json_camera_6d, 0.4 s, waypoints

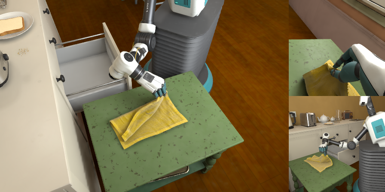R 79 -11 927, 37 60 71, 79 20 -58, 0, tips 16 38 125, 16 55 126, 6 44 69, -10 41 61, -22 41 55. Camera 1383, 0 -60 -80
{"arm": {"position": [0.079, -0.011, 0.927], "rotation": [0.496, -0.772, 0.398, 0.786, 0.203, -0.584], "gripper": 0.000, "thumb": [0.016, 0.038, 0.125], "index": [0.016, 0.055, 0.126], "middle": [0.006, 0.044, 0.069], "ring": [-0.010, 0.041, 0.061], "little": [-0.022, 0.041, 0.055]}}

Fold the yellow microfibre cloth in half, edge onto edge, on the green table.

{"arm": {"position": [0.136, 0.038, 0.920], "rotation": [0.445, -0.802, 0.398, 0.785, 0.136, -0.604], "gripper": 0.000, "thumb": [0.015, 0.045, 0.123], "index": [0.017, 0.047, 0.124], "middle": [0.006, 0.044, 0.068], "ring": [-0.010, 0.041, 0.061], "little": [-0.021, 0.040, 0.055]}}
